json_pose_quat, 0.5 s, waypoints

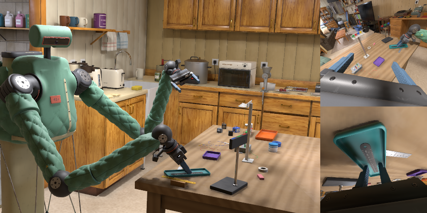R 951 -92 21, 43 41 -80, -69 73 0, 28. L 749 360 336, 77 -51 -37, -63 -65 -42, 110. Camera 1576 -1648 605, -44 88 -18, 89 45 4
{"right": {"position": [0.951, -0.092, 0.021], "rotation": [0.292, -0.351, 0.881, 0.118], "gripper": 0.028}, "left": {"position": [0.749, 0.360, 0.336], "rotation": [0.033, 0.717, -0.416, 0.559], "gripper": 0.110}}

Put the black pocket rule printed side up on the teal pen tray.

{"right": {"position": [0.936, -0.107, 0.082], "rotation": [0.295, -0.352, 0.881, 0.115], "gripper": 0.055}}
